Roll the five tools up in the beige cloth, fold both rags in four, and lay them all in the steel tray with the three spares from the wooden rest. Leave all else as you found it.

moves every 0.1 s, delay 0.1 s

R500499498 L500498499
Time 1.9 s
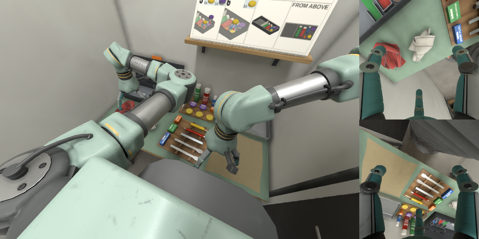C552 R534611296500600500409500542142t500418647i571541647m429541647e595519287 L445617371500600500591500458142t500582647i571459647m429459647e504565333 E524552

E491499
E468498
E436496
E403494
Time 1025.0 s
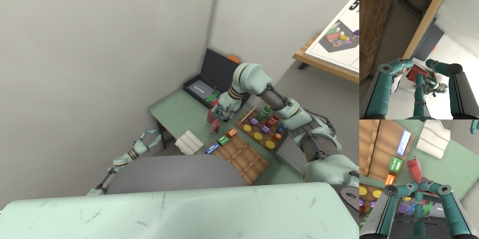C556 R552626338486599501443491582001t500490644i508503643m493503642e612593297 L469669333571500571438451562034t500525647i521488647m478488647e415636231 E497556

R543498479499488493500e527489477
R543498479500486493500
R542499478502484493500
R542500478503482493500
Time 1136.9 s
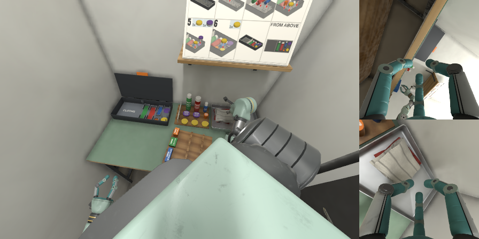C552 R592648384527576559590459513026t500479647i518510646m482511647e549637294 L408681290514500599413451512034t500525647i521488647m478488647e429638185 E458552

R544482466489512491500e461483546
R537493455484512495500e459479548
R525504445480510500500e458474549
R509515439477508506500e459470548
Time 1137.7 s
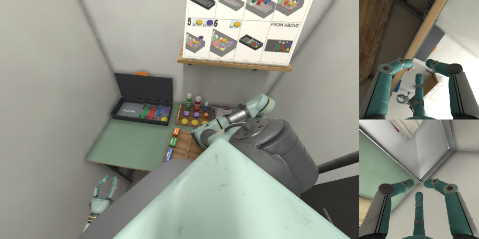C552 R607649354535591523592462512026t500479647i518510646m482511647e525623323 L408681290514500599413451512034t500525647i521488647m478488647e429638184 E458552

R451523458483495522500e475468528
R453518466486494520500e480472522
R461512475490495517500e485477517
R472507483494497512500e490484511
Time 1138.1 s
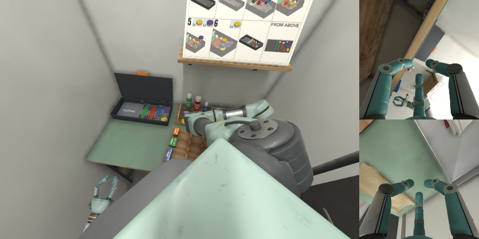C552 R592658339511599505597488521026t500479647i518510646m482511647e517612333 L409681290514500599413451512034t500525647i521488647m478488647e430638184 E458552

R484503490496498507500
hold
R498499498
hold
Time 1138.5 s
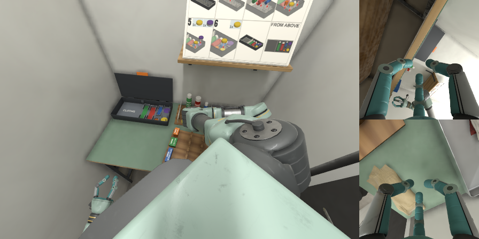C552 R584660335500600500597500524026t500479647i518510646m482511647e515608336 L409681290514500599413451512034t500525647i521488647m478488647e430638184 E458552

hold
R501498493t500495499i505503500m495502500
R503498486t500487499i512507500m488507500
R504499481t500479500i519511500m481511500
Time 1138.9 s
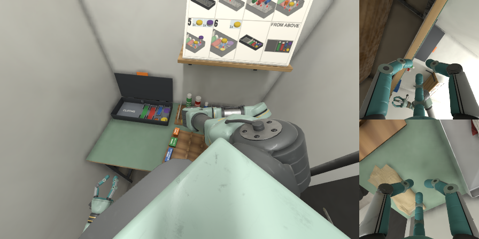C552 R584660334500600500597500525030t500476647i520511646m480511647e515608336 L409681290514500599413451512034t500525647i521488647m478488647e430638184 E458552

R505499479t500474500i523513500m477513500
R504499479t500473500i525514500m476514500
R504499480
R504499481
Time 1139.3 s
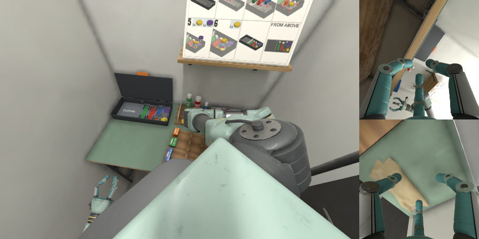C552 R585660328500600500597500525089t500446647i545526647m455526647e516610335 L409681290514500599413451512034t500525647i521488647m478488647e430638184 E458552

R504500481
R504500481
R504500482
R503499483
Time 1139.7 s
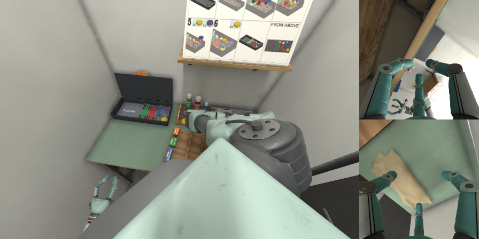C552 R586660321500600500597500525103t500440647i552530647m449530647e519611335 L409681290514500599413451512034t500525647i521488647m478488647e430638184 E458552

R503499484
R502500484
R502500485
R502500486
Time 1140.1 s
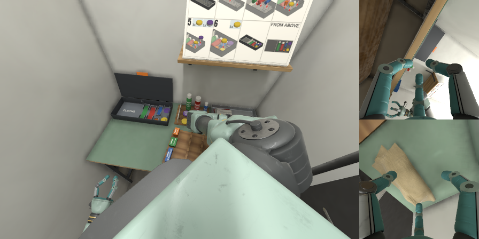C552 R587660317500600500597500525103t500440647i552530647m449530647e520612334 L409681290514500599413451512034t500525647i521488647m478488647e429638184 E458552

R502500486
R502501487
R502502487
R502503488499500501500
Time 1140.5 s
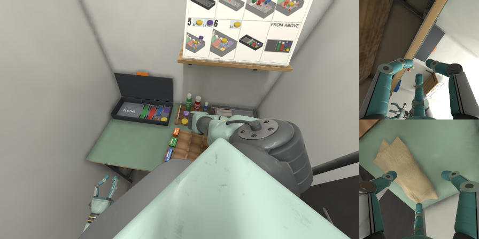C552 R587661312500600500597500525103t500440647i552530647m449530647e522613333 L409681290514500599413451512034t500525647i521488647m478488647e429638184 E458552

R502504488
R502504488
R502505489499500500500
R501505490
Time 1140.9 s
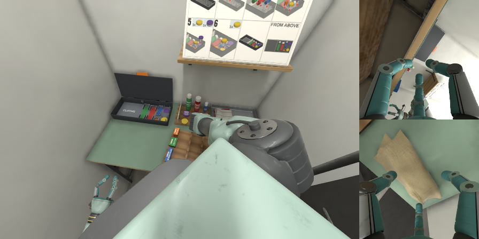C552 R588662309499600499597501525103t500440647i552530647m449530647e523615332 L409681290514500599413451512034t500525647i521488647m478488647e429638184 E458552

R501506490499500500500
R501506490e499508491
R501506490499500500500
R500506491
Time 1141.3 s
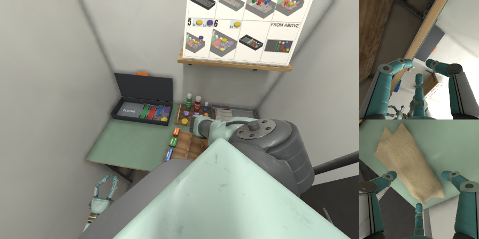C552 R588665306500600498597501524103t500440647i552530647m449530647e524617329 L409681290514500599413451512034t500525647i521488647m478488647e429638184 E458552

R500506492
hold
R501502497
hold
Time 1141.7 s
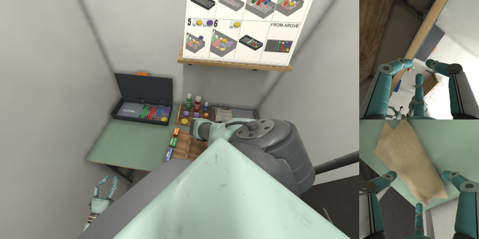C552 R588667304499600497597501524103t500440647i552530647m449530647e524619328 L408681290514500599413451512034t500525647i521488647m478488647e429638185 E458552

hold
R500499499
hold
R500501499t500498500i502501500m498501500
R500506498500499501500
R499510498500498501500
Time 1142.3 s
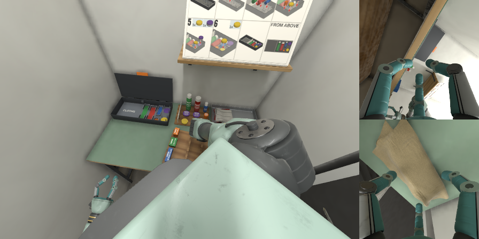C552 R588667304499600497597501525105t500439647i552530647m448530647e523619328 L408681290514500599413451512034t500525647i521488647m478488647e429638185 E458552

R499513497500497500500
R499513498500497500500
R499512497500497500500
R500511498500497500500
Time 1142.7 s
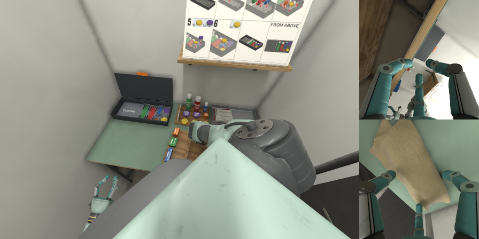C552 R588672304499600497596502527107t500438647i553531647m447531647e522621325 L408681290514500599413451512034t500525647i521488647m478488647e429638184 E458552

R500510499
R500510499
R500510499
R501509499
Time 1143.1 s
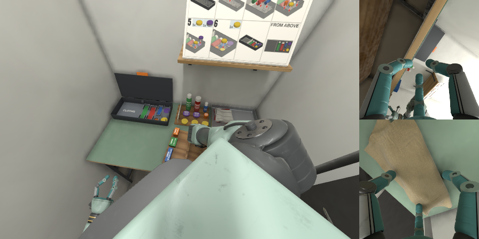C552 R588676303499600497596502530107t500438647i553531647m446530647e521623322 L409681290514500599413451512034t500525647i521488647m478488647e429638185 E458552

R501509499
R501508500m501501500
R500509500
R500507501m502502500
